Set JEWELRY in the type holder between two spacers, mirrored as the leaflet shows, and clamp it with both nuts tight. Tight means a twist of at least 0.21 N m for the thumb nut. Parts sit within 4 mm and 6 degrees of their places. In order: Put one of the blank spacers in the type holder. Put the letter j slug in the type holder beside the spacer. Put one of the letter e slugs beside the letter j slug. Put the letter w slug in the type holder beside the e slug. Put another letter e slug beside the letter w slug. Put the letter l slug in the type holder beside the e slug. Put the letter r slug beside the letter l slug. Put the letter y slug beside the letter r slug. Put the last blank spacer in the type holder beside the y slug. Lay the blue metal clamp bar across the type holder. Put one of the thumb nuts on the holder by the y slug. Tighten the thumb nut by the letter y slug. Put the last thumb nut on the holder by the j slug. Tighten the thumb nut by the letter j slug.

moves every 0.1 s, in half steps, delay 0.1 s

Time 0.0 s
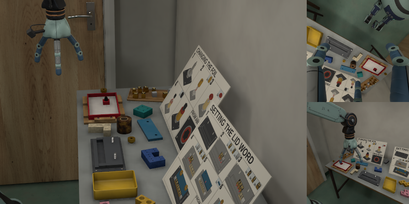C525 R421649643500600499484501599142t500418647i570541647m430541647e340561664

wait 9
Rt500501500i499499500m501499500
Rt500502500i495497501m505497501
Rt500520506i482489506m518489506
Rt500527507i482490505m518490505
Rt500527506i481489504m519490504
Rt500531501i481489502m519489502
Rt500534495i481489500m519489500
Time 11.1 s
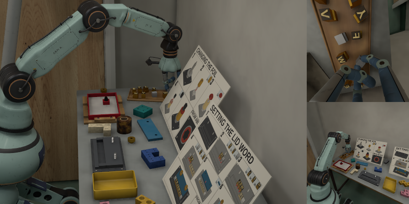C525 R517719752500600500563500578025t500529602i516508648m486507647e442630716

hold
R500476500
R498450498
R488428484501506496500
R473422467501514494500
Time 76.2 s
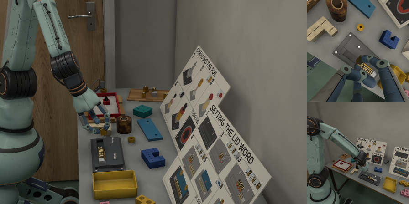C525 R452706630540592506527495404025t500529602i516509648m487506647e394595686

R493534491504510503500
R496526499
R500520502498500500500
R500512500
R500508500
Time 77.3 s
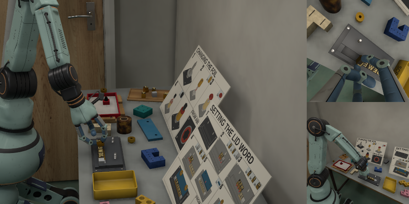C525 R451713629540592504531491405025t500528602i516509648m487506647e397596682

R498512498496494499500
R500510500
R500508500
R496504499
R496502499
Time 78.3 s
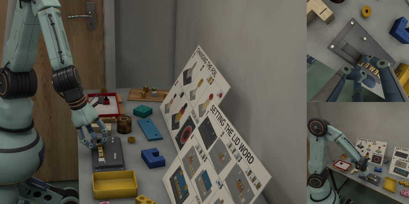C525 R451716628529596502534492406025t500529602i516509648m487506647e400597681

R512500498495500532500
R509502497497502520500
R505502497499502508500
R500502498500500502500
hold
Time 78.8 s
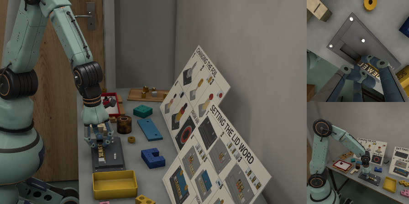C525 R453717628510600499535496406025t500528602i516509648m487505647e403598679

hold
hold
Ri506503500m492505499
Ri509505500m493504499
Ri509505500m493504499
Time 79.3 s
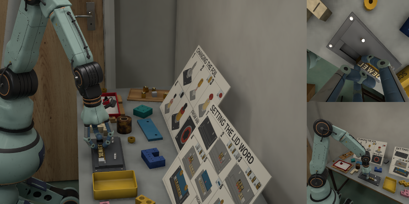C525 R453717628510600499535495406031t500529602i519511648m482508646e403598679

Ri504502500m494503500
Ri498499499m499502501
hold
Ri497498499
Rm502500500
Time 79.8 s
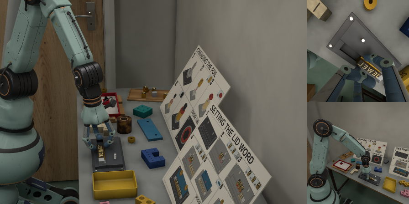C525 R453717628510600499535495406034t500529602i520512647m480511647e403598679

Rm501500500
hold
hold
R502476500
R507450505500496500500
R532444529498484500500
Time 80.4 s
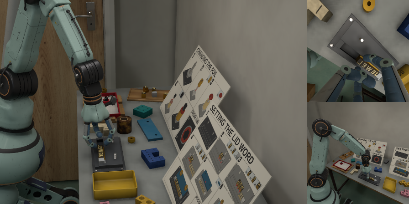C525 R454710629510599499538495407034t500529602i520511647m480511647e401597681

R560450556498472500500
R581466576498462502500
R592482585496458501500
R591492591496458499500
R584494598498458500500
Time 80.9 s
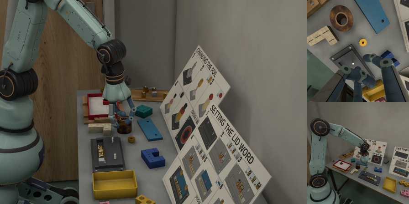C525 R475703648509600498565492425034t500528602i520511647m480511647e402598685

R572494609498462500500
R561496615498466500500
R545498623500470498500
R532500629500474498500
R522502629500480500500
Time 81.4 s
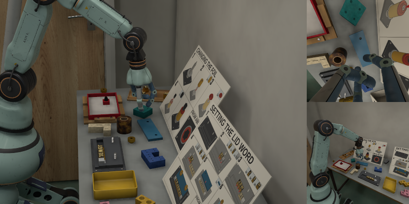C525 R491702684510599498586490450034t500529602i520511647m480511647e407599689

R520504629502484502500
R526506630502486502500
R534506627501490504500
R543508624503492507500
R550510619503496507500
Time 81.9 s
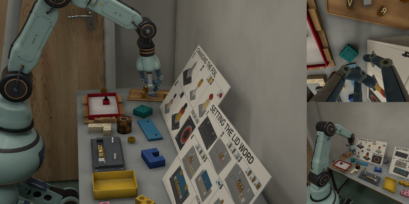C525 R498703715506600498591493459034t500529602i520511647m480511647e417605697

R557512614503498507500
R556516604503498507500
R546524582503500507500
R533532560
R521534536502500502500
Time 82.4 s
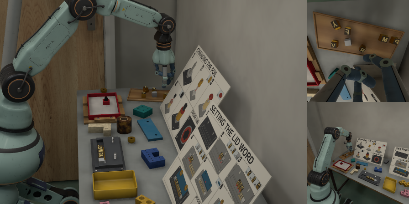C525 R512709741500600499591500460034t500529602i520511647m480511647e434619709

R510534516
R504526503
R500516500
R500508500
hold
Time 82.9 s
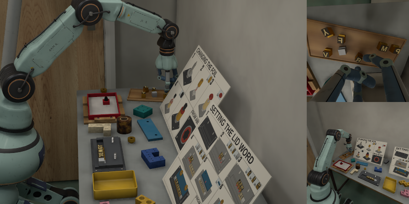C525 R513714742500600500592500460034t500528602i520511647m480511647e437623711

hold
R494510497500504500500
R490518496500508500500
R492520499
R498518500
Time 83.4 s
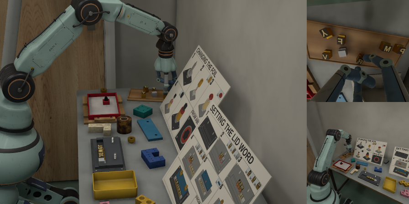C525 R511717742500600500590500457034t500529602i520511647m480511647e437622710

R500514500
R500510500
R500506500
hold
hold
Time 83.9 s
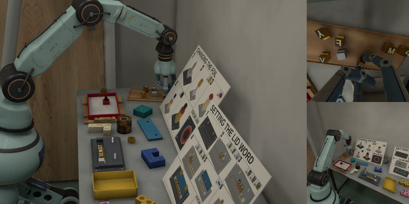C525 R511719742500600500590500457034t500529602i520511647m480511647e438623711

hold
Ri493496500m507497500
hold
hold
Ri496498499m504498499
Ri494498498m506497499
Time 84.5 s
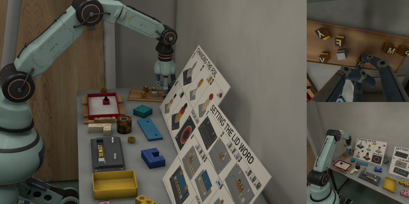C525 R511719742500600500590500457027t500529602i516508648m484509647e438623711

Ri491497497m508496498
Ri489497496m509496497
Ri487497495m511498496
Ri486497494m512500495
Ri484497493m513503494
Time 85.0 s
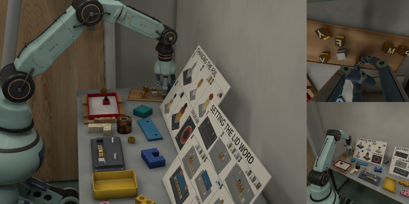C525 R511719742500600500590500457025t500528602i515508648m486505647e438623711

hold
hold
R500476500
R499450496
R490428476501500496500
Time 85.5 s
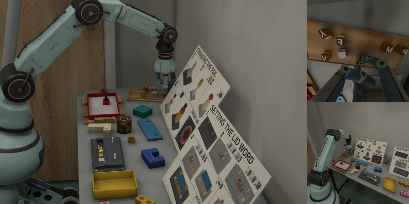C525 R511714741500600500590500457025t500529602i515508648m486507646e436621710

R478418450501502492500
R463440415502504488500
R451472389502506486500
R447488376502508486500
R447490374502508486500
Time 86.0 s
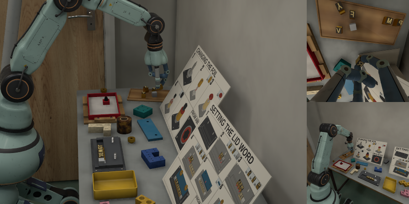C525 R501701717512599502588491453025t500529602i515508648m486507646e416604697

R453490375502510488500
R457492374504514488500
R464494371504518490500
R466494369504520490500
R466498373506524491500
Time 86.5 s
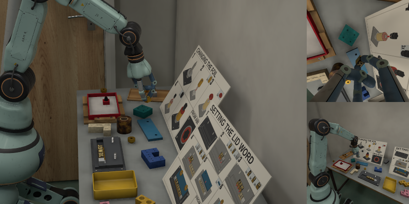C525 R489699682523597504579484440025t500528602i515508648m486507646e399597689

R457500374507528493500
R443502377509532493500
R429506387509536491500
R417510400511538492500
R409512409513540494500
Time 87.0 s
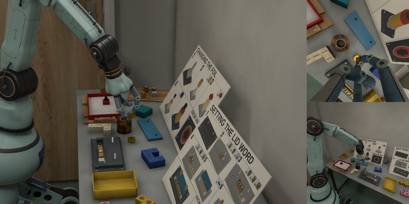C525 R469701648534594506552487415025t500529602i515508648m486507646e392595690

R413512423513538494500
R421514437513534496500
R437522449511526498500
R453532462508520499500
R475536478504512501500
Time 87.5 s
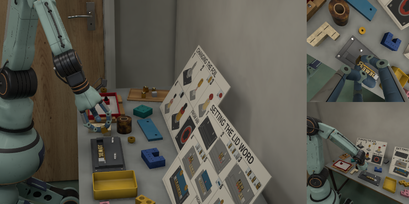C525 R452706634539592506529494404025t500529602i515508648m486507646e392595689

R489536492
R496528497
R500520500500500500500
R500514500
R500508500
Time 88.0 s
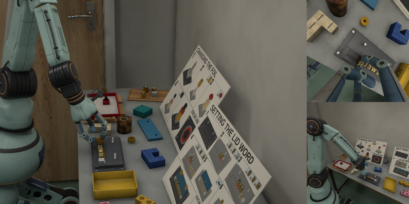C525 R451713633539592506527495404025t500529602i515508648m486507646e396596685

hold
hold
hold
R500506498499504496500
R501512494499508492500
R499512496499506494500
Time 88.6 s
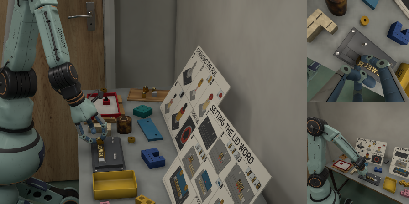C525 R451715633542591505524494403025t500528602i515508648m486507646e396596684

R498508500
R498504500
R496502499
R498502500499500504500
R502500500498500510500
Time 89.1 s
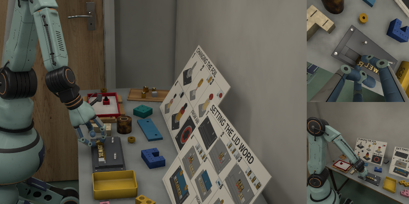C525 R450716632543590504523493403025t500529602i515508648m486507646e397596683

R506500501497500522500
R510500502495500532500i496499498m501500501
R512500500495500534500i494498496
R512500498495500532500i492498495m502500501
R509502497497502520500i492497495m506501500
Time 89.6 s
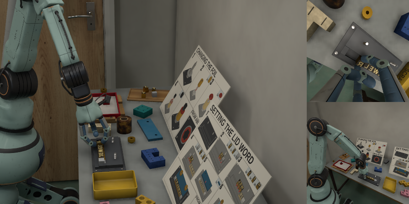C525 R452716632520598500525495403026t500529602i514508647m483507648e400597682

R504504499499502508500i492498496m510501498
Ri494498498m514502495
hold
hold
Ri507504500m498501500
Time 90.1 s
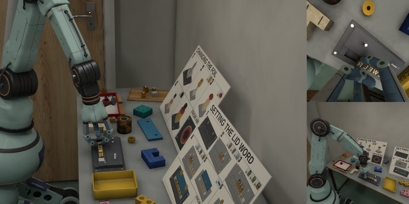C525 R452717632513599499524496403026t500529602i514507646m485508648e401597681

Ri507505498m496501500
Ri507505498m494502500
Rm496501501
Ri501501501m499501500
Ri499499502m501501499
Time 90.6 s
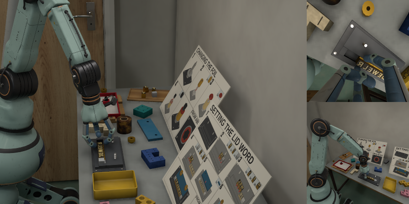C525 R453717632513599499524496403035t500529602i522513645m480510648e401597681

Rm502502498
Ri498499501m501501499
hold
Rm499500500
hold
hold
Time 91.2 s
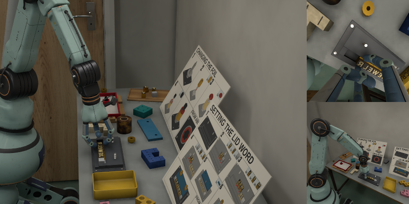C525 R452717632513599499524496403033t500529602i520512647m481511647e401597681

R500476500500498500500
R508452503500492500500
R534444526496468499500
R567450549492438501500
R591468565488416502500
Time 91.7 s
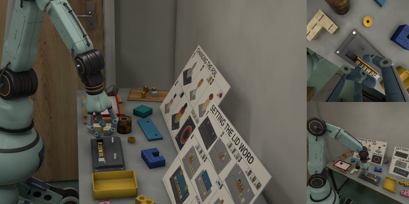C525 R460706637513599499548493412033t500529602i520512647m481511647e397596686

R601484575488406500500
R595494580490404500500
R586496585488400500500
R569496586488400500500
R557498590490398500500
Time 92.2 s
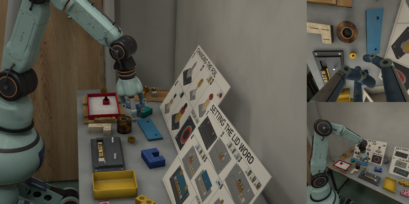C525 R486703662512599498599488497033t500529602i520512647m481511647e405599686

R542500590490400500500
R532502592489400502500
R521502595491400503500
R513502597491400503500
R507502598491400503500
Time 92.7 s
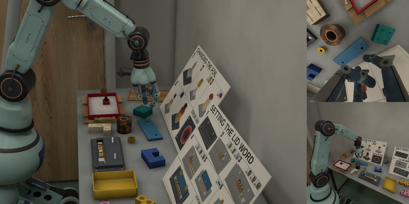C525 R493703685510599499567494574033t500528602i520512647m481511647e409600690

R503502598491400505500
R503502596493402505500
R503502598495402503500
R501504597495402503500
R501504597495400503500
